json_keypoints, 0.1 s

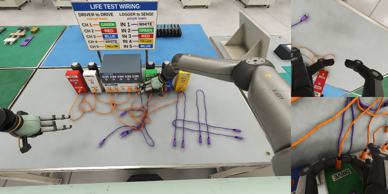R 662 -48 33, 12 45 -89, -15 89 43, 6, tips 0 -15 128, 23 79 144, 0 9 130, -23 78 145. L 360 418 154, 22 -3 -97, -34 93 -11, 24, tips 0 22 129, 23 -100 131, 0 -20 130, -23 -103 129. Base. Head -2 53. Camera 127 -1 694, 60 -2 -80, -3 -100 0
{"right": {"points": [647.6, -101.9, 139.1, 664.3, -59.9, 27.1, 660.4, -36.5, 38.4], "thumb": [0.0, -14.5, 128.3], "index": [23.0, 78.8, 144.4], "middle": [0.0, 9.5, 129.6], "ring": [-23.0, 78.1, 144.9]}, "left": {"points": [333.7, 421.3, 270.4, 353.1, 438.2, 151.2, 367.9, 397.5, 155.8], "thumb": [0.0, 21.5, 129.0], "index": [23.0, -100.4, 131.2], "middle": [0.0, -19.7, 130.4], "ring": [-23.0, -102.5, 129.3]}, "base": [0.0, 0.0, 0.000], "head": [-0.033, 0.927]}

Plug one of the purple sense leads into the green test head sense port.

{"right": {"points": [655.7, -102.2, 140.3, 672.8, -57.5, 29.7, 669.7, -39.7, 38.3], "thumb": [0.0, -0.2, 118.7], "index": [23.0, 79.0, 144.3], "middle": [0.0, -13.0, 113.1], "ring": [-23.0, 78.2, 144.8]}, "left": {"points": [334.8, 421.2, 270.4, 353.9, 438.2, 151.1, 368.8, 397.3, 155.7], "thumb": [0.0, 21.9, 129.0], "index": [23.0, -102.9, 128.9], "middle": [0.0, -19.6, 130.4], "ring": [-23.0, -102.0, 129.8]}, "base": [0.2, 0.0, 0.000]}
